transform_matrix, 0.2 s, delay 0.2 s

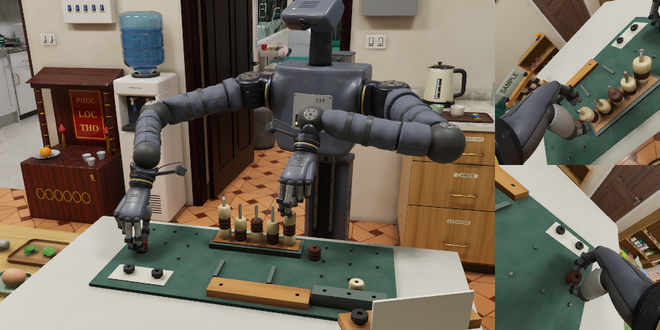R 651 -273 36, 0 0 -100, 98 20 0, 25, tips 15 26 125, 24 66 125, 7 66 126, -10 42 56, -22 42 51. L 500 73 132, 0 -1 -100, -100 -2 0, 45, tips 15 -17 124, 24 -76 125, 6 -77 126, -10 -41 59, -22 -40 54. Base. Camera 1493 432 630, -85 -40 -35, -43 90 -2
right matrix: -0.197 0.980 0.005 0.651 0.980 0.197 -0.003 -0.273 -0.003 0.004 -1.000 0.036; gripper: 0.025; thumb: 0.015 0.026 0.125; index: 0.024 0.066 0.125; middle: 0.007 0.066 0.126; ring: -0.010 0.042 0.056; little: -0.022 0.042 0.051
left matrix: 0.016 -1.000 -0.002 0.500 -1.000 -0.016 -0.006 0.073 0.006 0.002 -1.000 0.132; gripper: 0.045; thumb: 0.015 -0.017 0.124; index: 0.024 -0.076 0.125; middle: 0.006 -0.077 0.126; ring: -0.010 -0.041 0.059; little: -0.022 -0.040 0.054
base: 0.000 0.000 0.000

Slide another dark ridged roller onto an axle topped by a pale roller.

right matrix: -0.197 0.980 0.004 0.651 0.980 0.197 -0.003 -0.273 -0.004 0.004 -1.000 0.036; gripper: 0.010; thumb: 0.016 0.039 0.122; index: 0.023 0.061 0.124; middle: 0.006 0.059 0.124; ring: -0.011 0.043 0.056; little: -0.021 0.042 0.051
left matrix: -0.207 -0.978 0.000 0.507 -0.978 0.207 0.004 0.121 -0.004 0.001 -1.000 0.094; gripper: 0.048; thumb: 0.015 -0.015 0.124; index: 0.024 -0.078 0.125; middle: 0.006 -0.079 0.126; ring: -0.010 -0.040 0.065; little: -0.021 -0.040 0.058
